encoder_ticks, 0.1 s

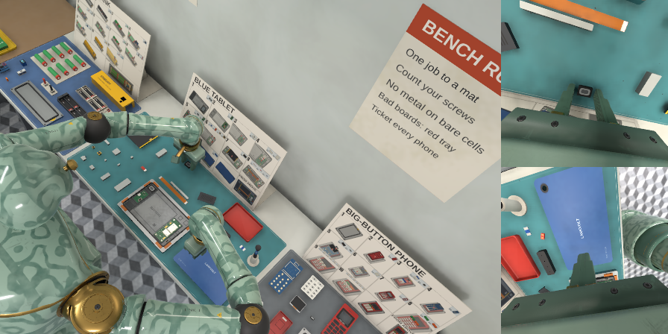R joints 96 53 -102 123 109 -94 10, 405 -219 86, 0 0 -100, -100 1 0, 0. L joints 82 2 -85 39 105 -95 68, 617 74 15, 0 0 -100, -3 100 0, 36. Torso joints 295. Base. Camera 57 -499 1282, 48 27 -84, 68 -72 15
3142,2655,886,3448,3287,973,2161,0,2983,2070,1077,2491,3240,964,2822,36,295,0,0,2048

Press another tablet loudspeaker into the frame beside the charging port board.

3142,2655,886,3448,3287,973,2161,0,2982,2067,1077,2485,3239,966,2819,21,295,0,0,2048
